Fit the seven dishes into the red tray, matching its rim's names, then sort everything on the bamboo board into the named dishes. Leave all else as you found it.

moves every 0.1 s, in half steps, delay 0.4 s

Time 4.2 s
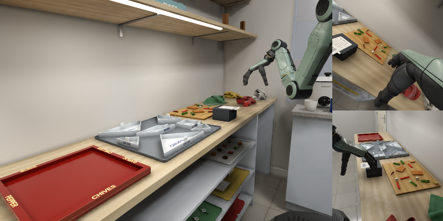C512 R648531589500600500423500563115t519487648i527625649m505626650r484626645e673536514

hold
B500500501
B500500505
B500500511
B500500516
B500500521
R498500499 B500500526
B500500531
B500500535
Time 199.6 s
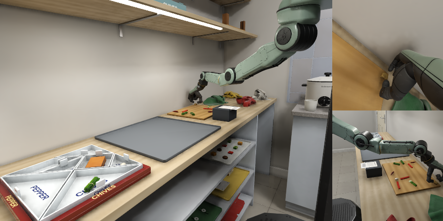C512 R558575661517597516432500573020t522529629i523583631m508552589r487548579e599515552

Rt500502500i500500501
Rt500505500i501496501
hold
Rt500504500i501495500
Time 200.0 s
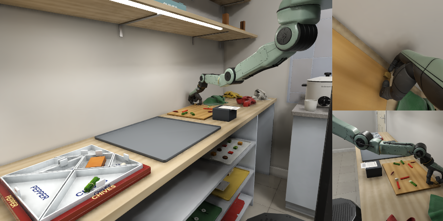C512 R558578661517597517433499574020t522529629i523582630m508552589r487548579e599515551

R496508495495500497500i501495500
hold
Rt500502500i500496501
Rt500503500i500496501
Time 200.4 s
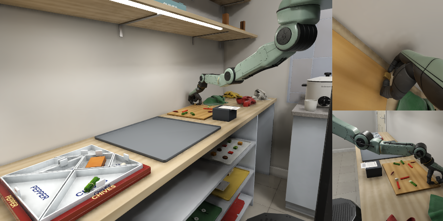C512 R557578662517597517433499574014t523533629i523579630m508552589r487548579e599515552

Rt500504500i500496501
Rt500500499i500499500
Rt500501498i500498499m500500497r500500497
Rm500500496r500500496
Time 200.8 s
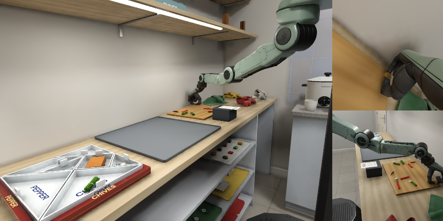C512 R557578662518597516433500574009t523535629i524574630m508552589r487548579e598513552

Rt500503499i500497500
R500502497m500500496r500500497
R500496497m500500496r500500497
R498486499m500500496r500501497
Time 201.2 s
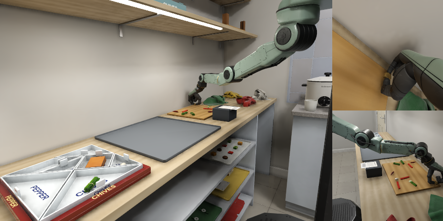C512 R557578662518597516433501575008t522536629i524573630m508552589r487548579e598513552

R498476499t500501500i500498499
R497476498
R498482499m500500501
R500490500
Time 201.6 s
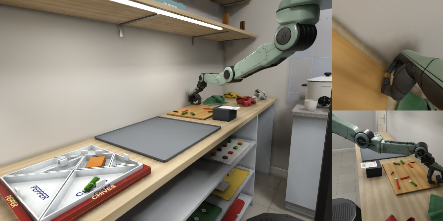C512 R557578661519597515433501574007t522536629i524572631m508552583r487549574e598513552

hold
R498500499
hold
hold
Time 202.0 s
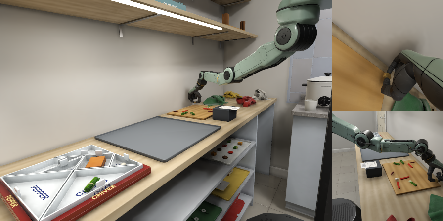C512 R557573661519597515433501574007t522536629i524572631m508552581r487549572e598514552

hold
R500496500
R500482500e500484500
R500466500e500468500
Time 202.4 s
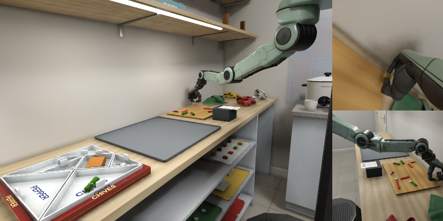C512 R557573661519597515433501574007t522536629i524572631m508552582r487549572e598514552

R501456498e500462500
R501462498e500462500
R500474500e500466500
R500490500
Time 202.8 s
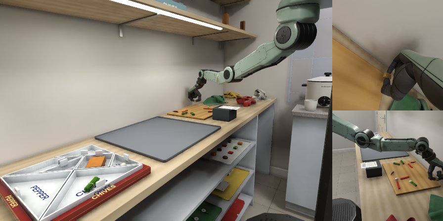C512 R557570661519597515433501574007t522536629i524572631m508552582r487549572e598512552

hold
hold
hold
R502482494
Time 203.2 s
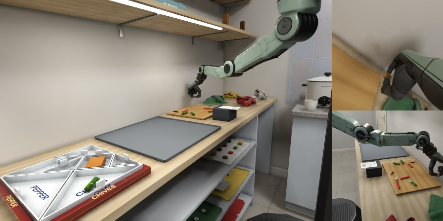C512 R557563661519597515433501574007t522536629i524572631m508552582r487549572e598504552

R506466485
R512472469
R516484457
R517490451
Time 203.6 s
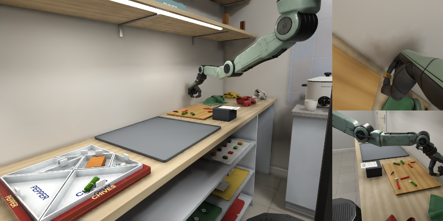C512 R557563661519597515433501574007t522536629i524572631m508552582r487549572e598504552

R519494445i500497498
R521498439t500503499i501496498m500500499
R524498431
R526498425r500501499
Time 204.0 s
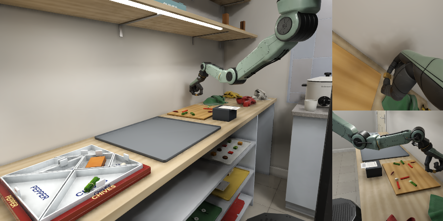C512 R560557654518597516433500574007t522536629i524572631m508552582r487549572e600515547

R526498428m500501499
R522498442
R515500462
R507502483
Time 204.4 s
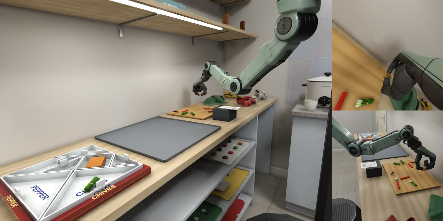C512 R564556642518597516433500574007t522536629i524572630m508552581r487549572e603530537

hold
Ri500497499
R500498500m500499501r500499501
B499500501
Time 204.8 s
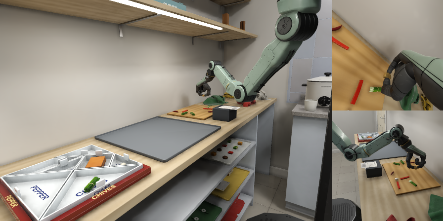C512 R568556629518597516433500574007t522536629i524572630m508553580r487550571e606539528

B496500506
B491500515
B486500523
R500498497 B481499530
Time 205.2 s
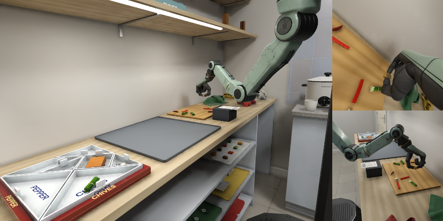C512 R569556628519597515433501574007t522536629i524572630m508553581r487550572e606539528

B477499537
B472499543
R500498497 B469499549
R500498497 B466498554
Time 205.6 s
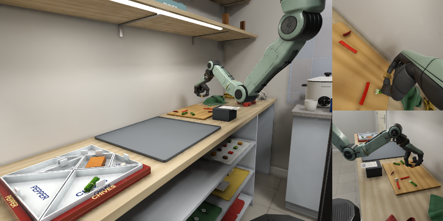C512 R563556621518597516429501571007t522536629i524572630m508552581r487549572e606539525

B463498559
B461498561
B460498563
B458497565
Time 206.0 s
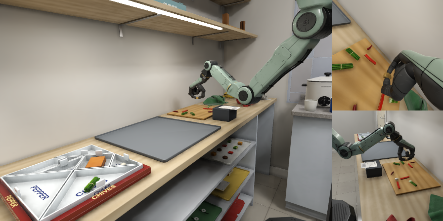C512 R550556600516597518420501560007t522536629i524572630m508552581r487549572e606539512

B458497566
B459497564
R500500500 B460498562
B462498560
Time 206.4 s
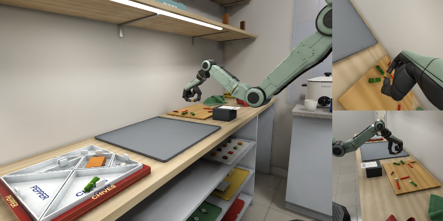C512 R537556570512597521410501544007t522536629i524572630m508552581r487549572e609539494

B464498558
B466498553
B469498547
B474498542
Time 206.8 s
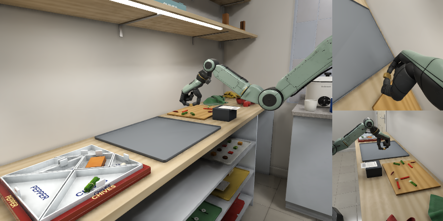C512 R531556536507597523403501525007t522536629i524572630m508552581r487549572e616539476

R500500503 B478499534
B482499526
B487499520
B492499513
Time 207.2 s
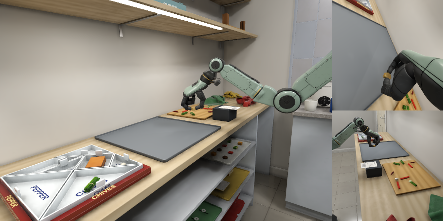C512 R530556507503597524400501509007t522536629i524572630m508552581r487549572e625539462

R499502502 B497499506
B505499502
B514499501
R497502500 B522500503
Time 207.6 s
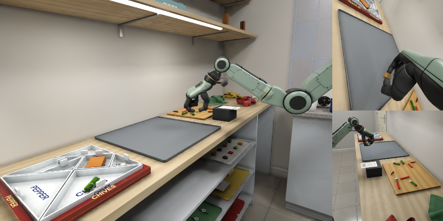C512 R532555495501597524400501501007t522536629i524572630m508552581r487549572e631539455

B530500505
B539500505
B546500504
B551500503
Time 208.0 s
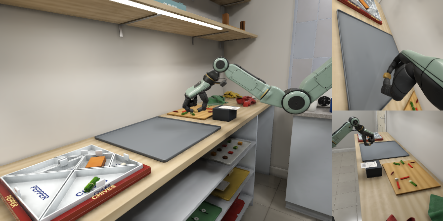C512 R529555496501597524400501502007t522536629i524572630m508552581r487549572e629539455

B555500503
B558500503
B559500503
B559500503
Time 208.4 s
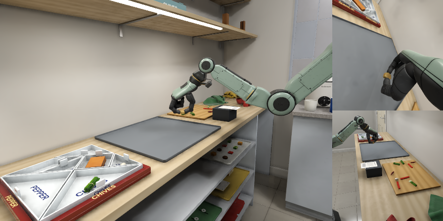C512 R511556492501597524400501501007t522536629i524572630m508552581r487549572e613539453

B558501502
B556501502
B552500501
B545500500
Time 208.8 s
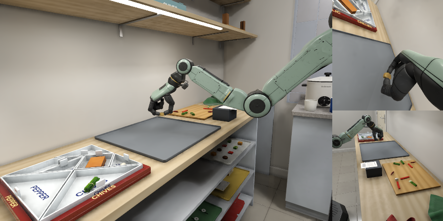C512 R488556489501597524400501501007t522536629i524572630m508552581r487549572e587539449

B539500501
B531501501
B523500500
B514500498
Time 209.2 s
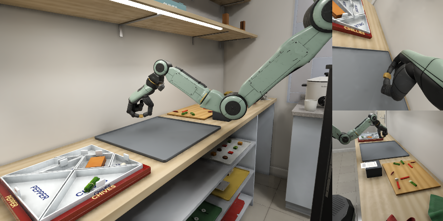C512 R461556484502597524400502501007t522536629i524572630m508552581r487549572e563539445

hold
B500500495
B500500487
B501500478
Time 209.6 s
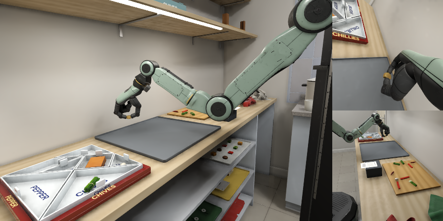C512 R448556482502597524400502500007t522536629i524572630m508552581r487549572e548539443

R498502503 B502500471
B503500464
B503500459
B503500453
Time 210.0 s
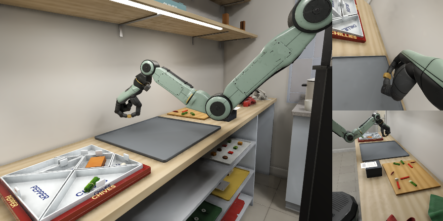C512 R450555486502597524400501503007t522536629i524572630m508552581r487549572e547539444

R502500501 B503500448
B504500443
R502500501 B504500440
B505500437
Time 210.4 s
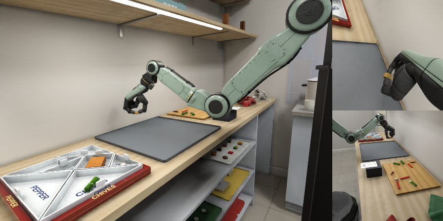C512 R457556507505597524401501514007t522536629i524572630m508552581r487549572e549539453

B505500435
B505500434
B504500434
B504500435
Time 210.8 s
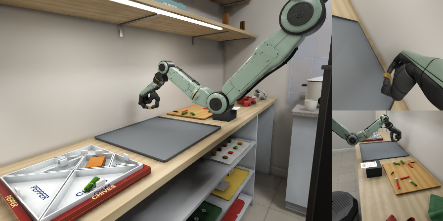C512 R474556536509597523405501532007t522536629i524572630m508552581r487549572e555539466

B504500437
B504500440
B504500444
B504500448
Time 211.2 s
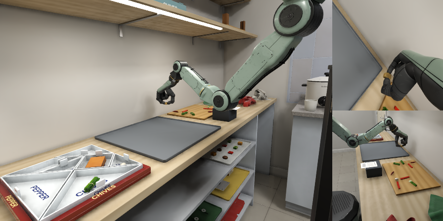C512 R499556566513597520413501550007t522536629i524572630m508552581r487549572e564539480

B504500453
B503500459
R498500499 B502500466
B502500473
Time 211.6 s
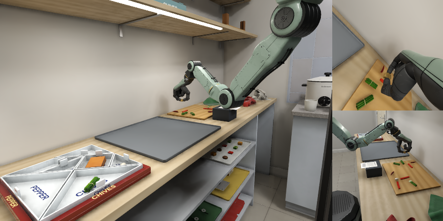C512 R526556587517597517424501565007t522536629i524572630m508552581r487549572e575539492

B502500481
R498500499 B501500489
R496500499
hold
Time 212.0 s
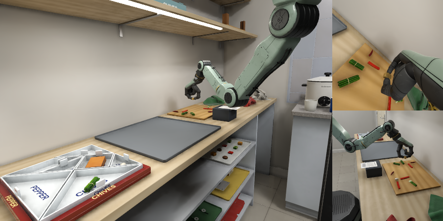C512 R545556598518597515432501574007t522536629i524572630m508552581r487549572e583539498

hold
hold
R497500498
R477500484500496500500
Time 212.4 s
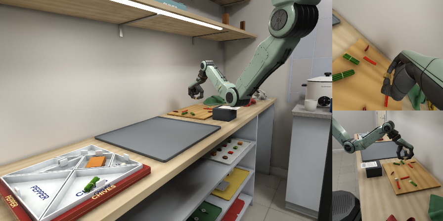C512 R550556600519597515434501576007t522536629i524572630m508552581r487549572e586539500

R455502466500492500500
R428502446498488499500
R410502434498486499500
R402502428498486499500
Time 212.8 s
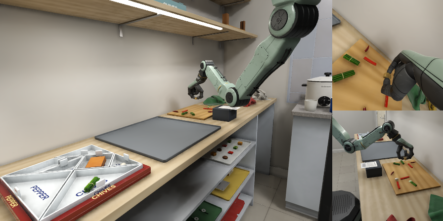C512 R549556600519597515434501575007t522536629i524572630m508552581r487549572e586539500

R398504426498484499500
R401504425498484499500
R402504423498484499500
R402502423498484499500
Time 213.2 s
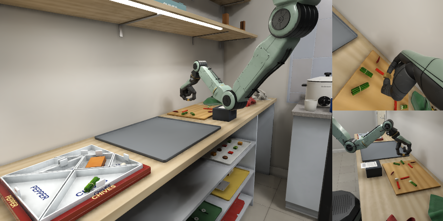C512 R532556587518597516427502569007t522536629i524572630m508552581r487549572e580541494

R402502421498482499500
R405502420498482499500
R406502419498484499500
R408502415497484500500
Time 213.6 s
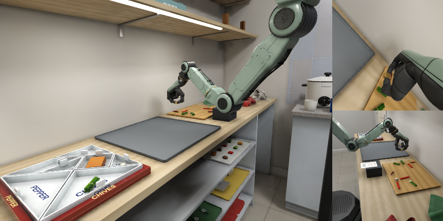C512 R510557570517597518420503559007t522536629i524572630m508552581r487549572e571543487

R409504414497482500500
R413504412498482499500
R414504410498482499500
R417504407498482499500
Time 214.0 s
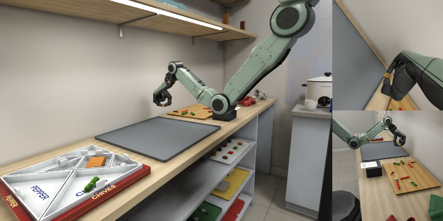C512 R488558552516597519413505548007t522536629i524572630m508552581r487549572e562543480

R418502405500482500500
R422502403500482500500
R427504399498484499500
R429504396498484499500
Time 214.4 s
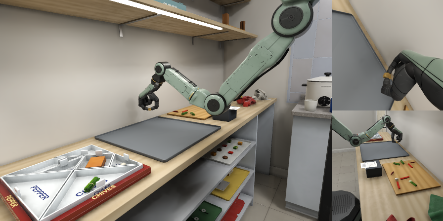C512 R469559532515597520407507536007t522536629i524572630m508552581r487549572e553541473

R432502395498482499500
R437502392498480499500
R443502391499482502500
R446502389499482502500
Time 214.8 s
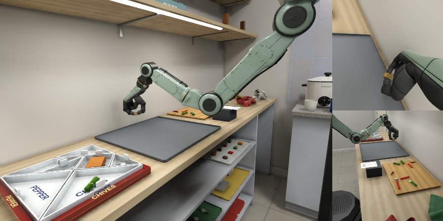C512 R451559510514597522403509524007t522536629i524572630m508552581r487549572e545539464

R452504385498482499500
R457504384498482499500
R462502380498482499500
R468502379500484500500
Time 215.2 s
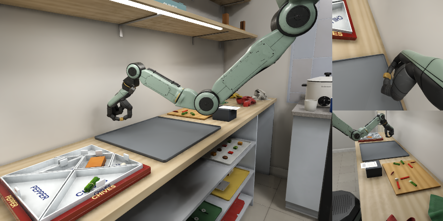C512 R438560486512596524401510510007t522536629i524572630m508552581r487549572e538536455

R471502379500484500500
R473502378498482499500
R473502378498482499500
R473504378498484499500
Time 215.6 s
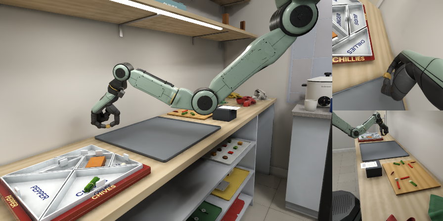C512 R428561460510596525401511496007t522536629i524572630m508552581r487549572e532532444

R472504377500484500500
R471502379500482500500
R473502383498482499500t501503499
R479510402498486499500
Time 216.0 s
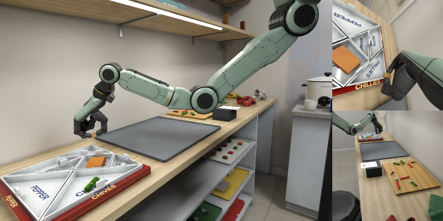C512 R422561432508596526402513483007t522536629i524572630m508552581r487549572e528528432

R484520425500490500500m500501499r500501499
R490536459499494502500
R495546487
R499544502
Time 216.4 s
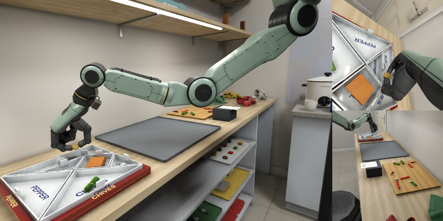C512 R416562406506596527406515471007t522536629i524572630m508552581r487549572e523520420

R499532504
R500518503
Rm500500501
Rr500499501
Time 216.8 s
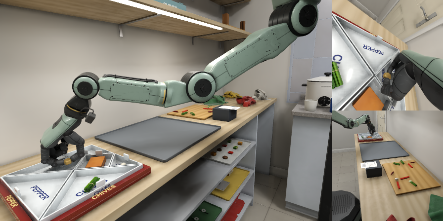C512 R414571398505596528407515467007t523536629i524572630m508553580r487550571e521515415

hold
Rt500502500i500498499
R502502501t500501500i500499500r500501500
R502500501t500499500i500501500r500501499
hold
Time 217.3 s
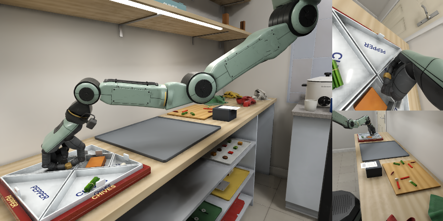C512 R414573398505596527407514467007t522536629i524572630m508553581r487550572e521516415

R500494503t500498500
R500472503i500501499
R501450506t500496501i499503500
R506448526t500494501i499508500m500500502r500499502
